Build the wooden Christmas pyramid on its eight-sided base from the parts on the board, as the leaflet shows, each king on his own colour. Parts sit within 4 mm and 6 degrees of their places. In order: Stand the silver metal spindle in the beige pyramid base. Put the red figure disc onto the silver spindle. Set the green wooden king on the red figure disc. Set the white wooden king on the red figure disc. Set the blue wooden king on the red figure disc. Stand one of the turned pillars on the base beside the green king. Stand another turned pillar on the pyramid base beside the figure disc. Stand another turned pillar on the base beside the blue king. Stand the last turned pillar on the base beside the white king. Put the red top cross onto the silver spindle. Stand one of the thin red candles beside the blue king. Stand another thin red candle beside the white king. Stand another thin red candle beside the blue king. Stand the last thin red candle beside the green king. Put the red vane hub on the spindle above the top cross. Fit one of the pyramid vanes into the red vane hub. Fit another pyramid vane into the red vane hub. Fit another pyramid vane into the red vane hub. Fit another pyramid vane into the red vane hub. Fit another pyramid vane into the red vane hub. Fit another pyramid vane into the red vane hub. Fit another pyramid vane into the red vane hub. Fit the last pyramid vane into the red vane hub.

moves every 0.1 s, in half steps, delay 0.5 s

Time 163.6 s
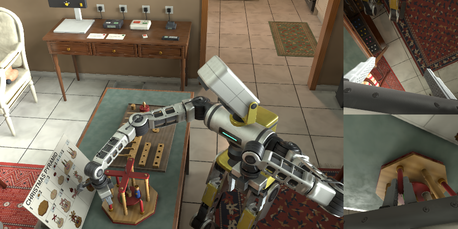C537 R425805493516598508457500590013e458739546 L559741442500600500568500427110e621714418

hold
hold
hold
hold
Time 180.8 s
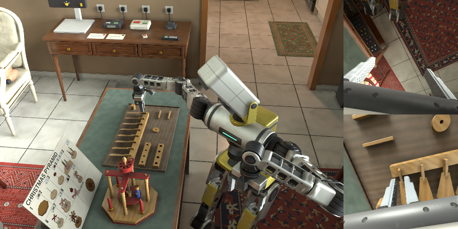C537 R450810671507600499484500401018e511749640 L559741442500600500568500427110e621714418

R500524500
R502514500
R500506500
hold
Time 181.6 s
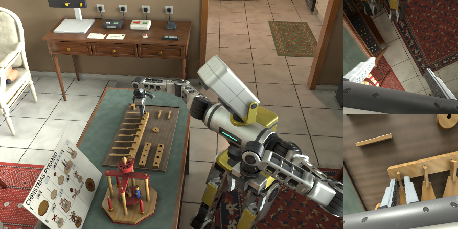C537 R450816671507600499484500401018e510751639 L559741442500600500568500427110e621714418

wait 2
R500476500
R499454496
R498442469
R494442437500500502500
R491448409
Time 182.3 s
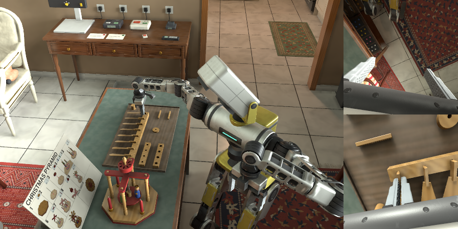C537 R450816671507600499484500401005e510751639 L559741442500600500568500427110e621714418

R491454393498500500500e517506502
R489458387498500500500e508506500
R489458385498500500500e497482503
R488458383498500500500e486466503
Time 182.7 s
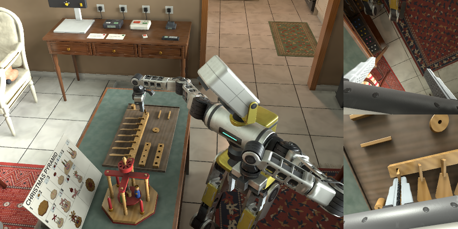C537 R450808669507600499484500401005e513749640 L559741442500600500568500427110e621714418

R490460383e480466501
R490460383498500500500e464474495
R488458383e457474493
R488458383499498502500e449472488
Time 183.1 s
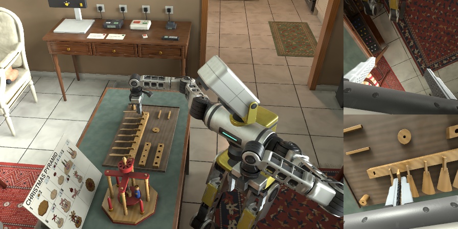C537 R448797647505600500484501401005e517748641 L559741442500600500568500427110e621714418

R489460385
R489458385
R489458385
R489460385
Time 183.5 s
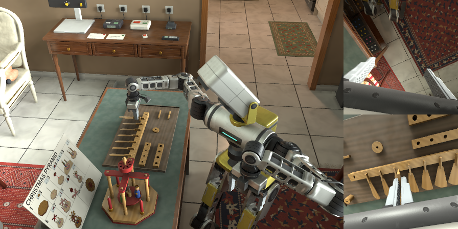C537 R446788621505600500484501401005e512742641 L559741442500600500568500427110e621714418

R489460385500500502500
R489458385
R489458387
R489460387498500500500
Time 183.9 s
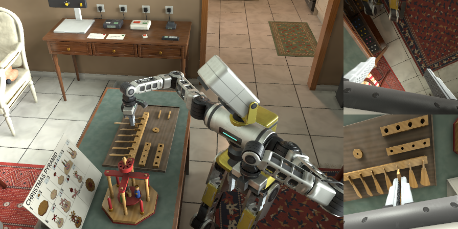C537 R443779596503600500485500401005e499737638 L559741442500600500568500427110e621714418

R491460385499498502500
R491458385e440472412
R489458387
R488456388499500502500
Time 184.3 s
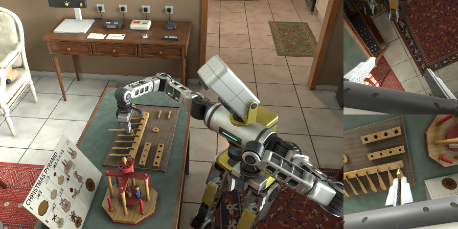C537 R441771574503600500485501401005e481733626 L559741442500600500568500427110e621714418

R489460387
R492464388499500502500
R492472397e488456406
R494500429
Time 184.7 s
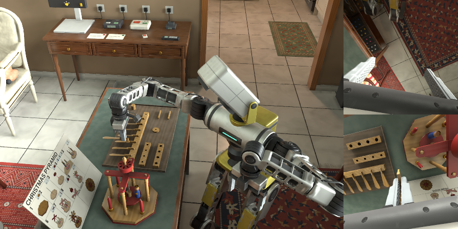C537 R439761545502600500486500401005e465729608 L559741442500600500568500427110e621714418

R495524466
R495524489
R498510499
R500502500500500502500
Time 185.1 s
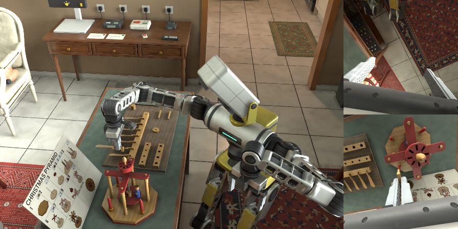C537 R436752520501600500486500401005e457722585 L559741442500600500568500427110e621714418

hold
hold
R500510502
R499522502
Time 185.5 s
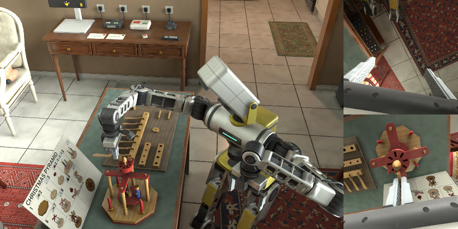C537 R435754510501600500486500401005e456719576 L559741442500600500568500427110e620714418

R499522502
R498516500
R500512500
R500510500
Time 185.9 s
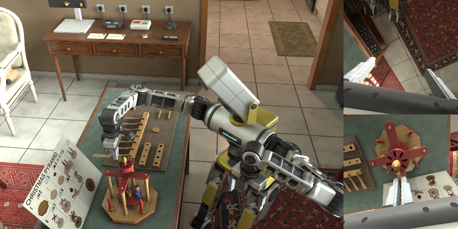C537 R435754510500600500486500401005e456719576 L559741442500600500568500427110e621714418

R500506500
hold
hold
R500512500
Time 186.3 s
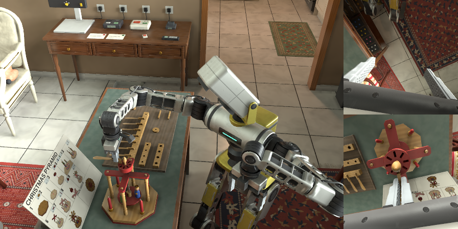C537 R435758510500600500486500401005e456721577 L559741442500600500568500427110e621714418

R500520500
R500516500
hold
hold
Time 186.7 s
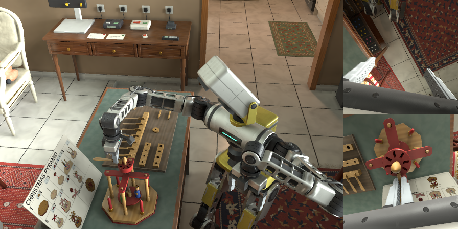C537 R435760510500600500486500401005e456721577 L559741442500600500568500427110e621714418

hold
R500500500500500500510
R500498500500500500508
hold
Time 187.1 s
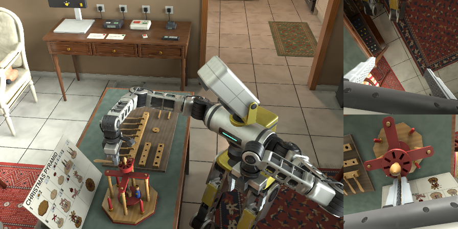C537 R435762510500600500486500401005e456723578 L559741442500600500568500427110e621714418

R500500500
hold
hold
R500476500
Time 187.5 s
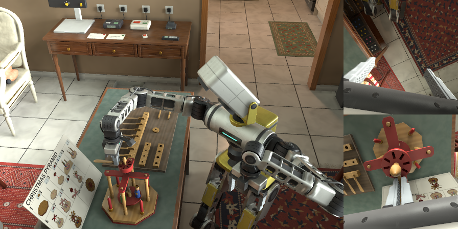C537 R435763510500600500486500401007e456723578 L559741442500600500568500427110e621714418

R501454506
R503452528
R504466557
R504494588e514508579
R508526610500500498500e525520603
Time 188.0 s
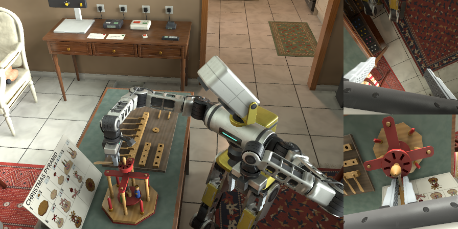C537 R435762510500600500486500401013e456723578 L559741442500600500568500427110e621714418

R510540619
R510540619501500498500
R510538617
R508538618501502496503
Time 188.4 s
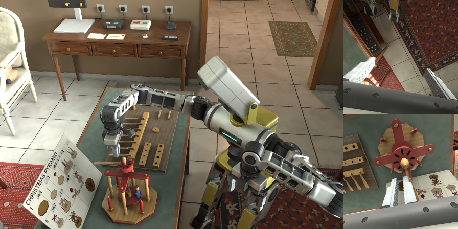C537 R436753517500600500486500401013e457720582 L559741442500600500568500427110e621714418

R508540620
R510540619
R510538619
R508538620501500498500
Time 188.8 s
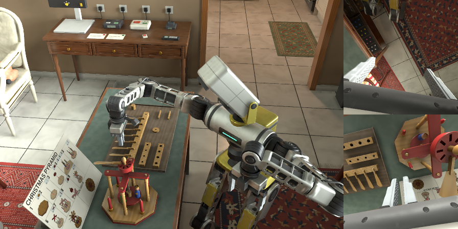C537 R437759539500600499486499401013e464727606 L559741442500600500568500427110e621714418

R508538618e577526548
R510540617500500498500e577512542
R510540617500500498500
R508538620
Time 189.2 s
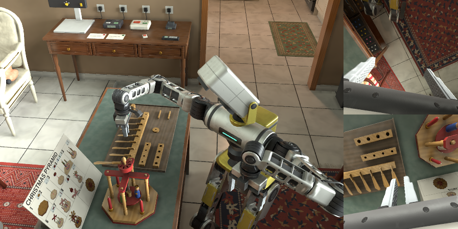C537 R440769568502600499485500401016e479734625 L559741442500600500568500427110e621714418

R508538620501500498500
R508538620e549508514
R510538617e542512510
R510540617500502500500
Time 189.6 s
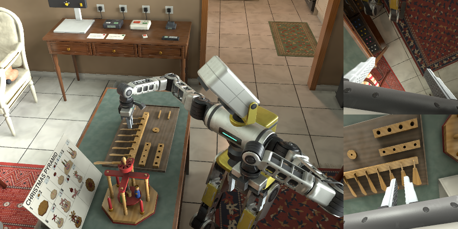C537 R442777591503600499485500401016e497738636 L559741442500600500568500427110e621714418

R508540620501502498500
R507542616501500498503
R507554599
R507566577
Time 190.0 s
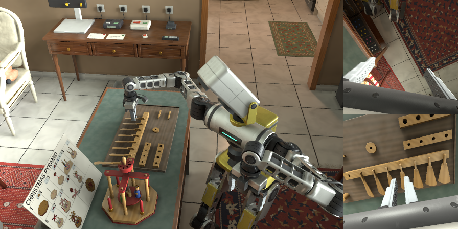C537 R444786621505600499485500401016e510739641 L559741442500600500568500427110e621714418

R505564544
R502552514
R500528500
R500508500
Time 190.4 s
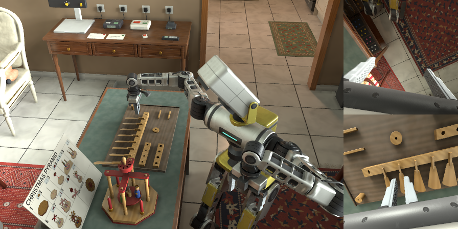C537 R446795647507600499484500401019e515740642 L559741442500600500568500427110e621714418

hold
hold
R500514498e498512499
R501526498
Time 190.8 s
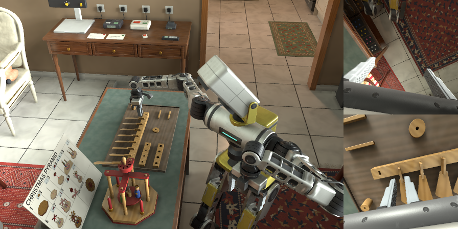C537 R448808658507600499485500401019e513743642 L559741442500600500568500427110e621714418

R502530500
R502526500
R502516500
hold
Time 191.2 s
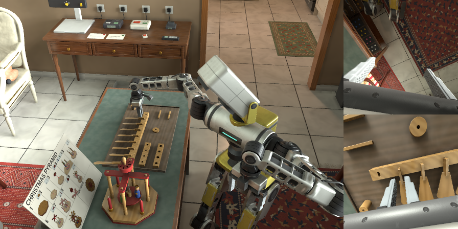C537 R448810658506600499485500401019e513743641 L559741442500600500568500427110e621714418

R500500500
R498498499500502500481
hold
R500500500
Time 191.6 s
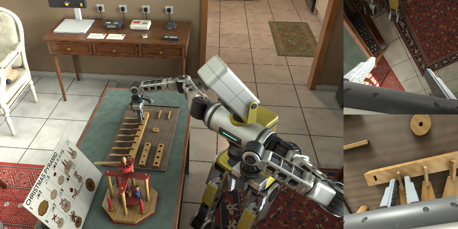C537 R448816658506600499485500401019e513746641 L559741442500600500568500427110e621714418

hold
hold
hold
R500476500
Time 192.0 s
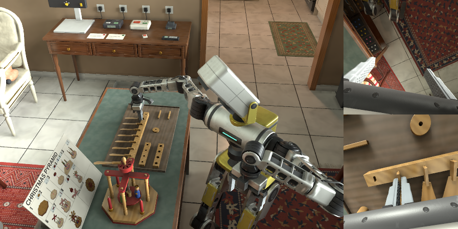C537 R448816658507600499484500401005e513746641 L559741442500600500568500427110e621714418

R499452494500498500500
R492438467500494500500
R482438437500490500500
R473442412500486500500
R469448396500484500500e478494495
R468450391500484500500e463498491
R465450389498484500500
